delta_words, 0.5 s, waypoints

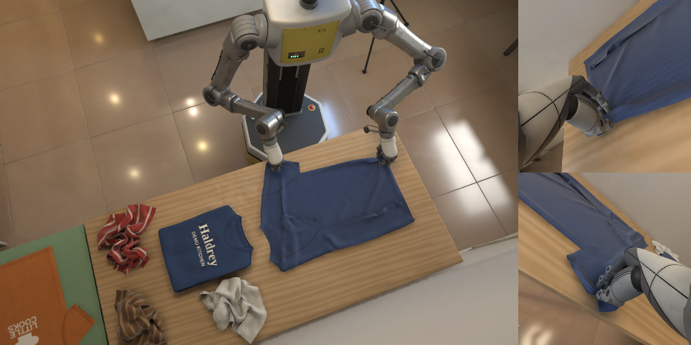R 86 1641 615, 0 100 0, 33 0 -94, 2, tips 17 39 135, 25 56 136, 6 59 136, -11 57 132. L 566 1642 639, 0 100 -1, -33 1 94, 9, tips 16 -37 134, 25 -64 135, 7 -60 135, -11 -57 132. Base. Camera 2459, 0 94 33, 100 0 0

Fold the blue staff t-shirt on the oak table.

R right 1 down 2 near 2 tipaway 0 close 2t502515496i498491497m500492498r500494499 L right 1 down 2 near 2 tipaway 0 close 9t501494500i500509500m500507500r500505499 B500500500
